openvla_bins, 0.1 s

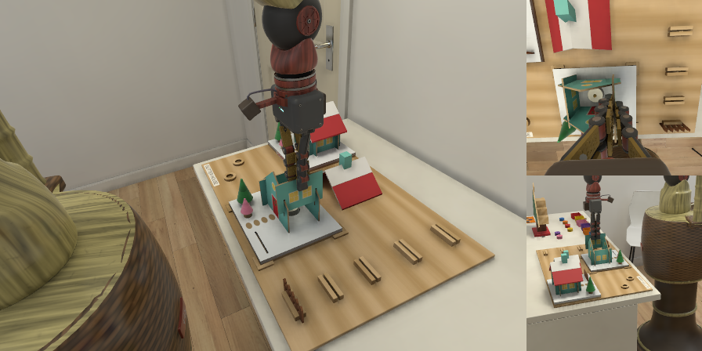R 70 9 580, 11 81 57, 39 49 -78, 2. Camera 475, -11 -82 -57

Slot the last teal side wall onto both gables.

128 128 129 128 128 128 0
